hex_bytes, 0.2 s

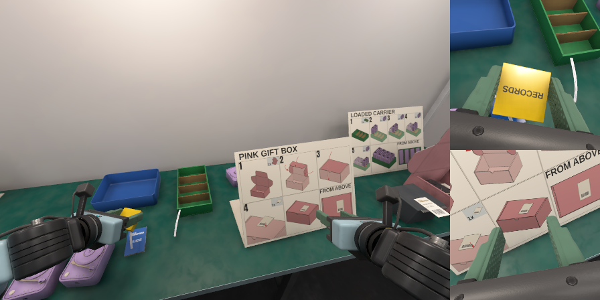R 267 381 281, 2 57 82, 100 1 -3, 50. L -271 429 319, 16 63 76, 98 0 -21, 54. Base. Camera 568, 0 55 83, 100 0 0

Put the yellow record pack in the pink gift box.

8008008008008008008C68569B07C57C687C8358C6800800800
